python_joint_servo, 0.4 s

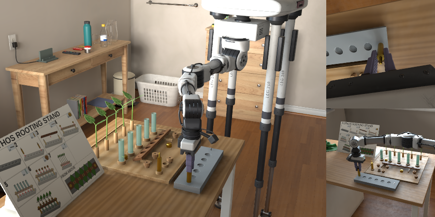R joints 12 87 -88 45 87 -89 110, 919 131 90, 0 0 -100, 97 23 0, 16. Torso joints 658. Base. Camera 2021 689 775, -80 -49 -35, -53 85 2
arm.servo_j([0.202, 1.517, -1.537, 0.783, 1.513, -1.557, 1.918])
arm.gripper.move(0.016)
torso.move(0.658)
base.move(0.000, 0.000, 0.000)

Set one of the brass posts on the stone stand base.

arm.servo_j([0.200, 1.508, -1.516, 0.776, 1.489, -1.561, 2.746])
arm.gripper.move(0.000)
